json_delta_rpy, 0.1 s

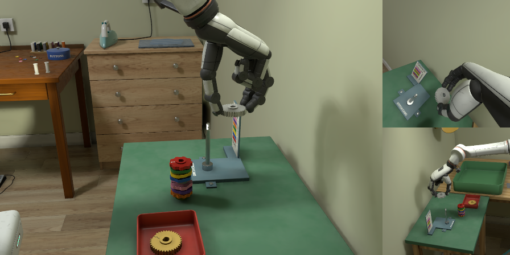R 666 33 197, 1 -2 -100, 99 14 0, 49, tips 21 31 176, 34 102 178, 9 101 177, -14 61 79, -31 60 72. Base. Camera 393 -658 454, 24 89 -39, 97 -26 -1

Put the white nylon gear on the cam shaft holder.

{"arm": {"position": {"x": -3.2, "y": 12.0, "z": -1.1}, "rotation": {"roll": 0.1, "pitch": -0.2, "yaw": 6.6}, "grip": 0.25}}
